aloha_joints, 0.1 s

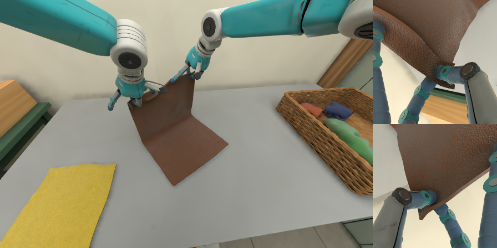R joints 65 14 -60 37 64 -44 2, 674 -86 241, 47 28 -84, 71 44 54, 0, tips 0 -6 120, 84 0 118, 0 4 118, -75 0 122. L joints 79 20 -102 72 57 -68 116, 554 125 223, 42 27 -86, -73 -46 -50, 0, tips 0 8 120, 76 0 122, 0 -5 118, -76 0 122. Torso joints 675. Base. Head -7 46. Camera 156 -10 491, 69 -8 -72, -12 -99 0
[1.372, 0.346, -1.788, 1.249, 0.998, -1.189, 2.018, 0.00, 0.000, 0.008, 0.120, 0.076, 0.000, 0.122, 0.000, -0.005, 0.118, -0.076, 0.000, 0.122, 1.129, 0.240, -1.050, 0.645, 1.110, -0.772, 0.029, 0.00, 0.000, -0.006, 0.120, 0.084, 0.000, 0.118, 0.000, 0.004, 0.118, -0.075, 0.000, 0.122, 0.675, 0.000, 0.000, 0.000, -0.120, 0.801]

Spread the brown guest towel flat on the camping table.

[1.358, 0.344, -1.762, 1.259, 1.037, -1.186, 1.997, 0.00, 0.000, -0.008, 0.108, 0.076, 0.000, 0.122, 0.000, 0.018, 0.099, -0.075, 0.000, 0.122, 1.065, 0.338, -1.072, 0.839, 1.043, -0.785, 0.139, 0.00, 0.000, 0.010, 0.107, 0.085, 0.000, 0.118, 0.000, -0.018, 0.100, -0.076, 0.000, 0.122, 0.675, 0.000, 0.000, 0.000, -0.119, 0.799]
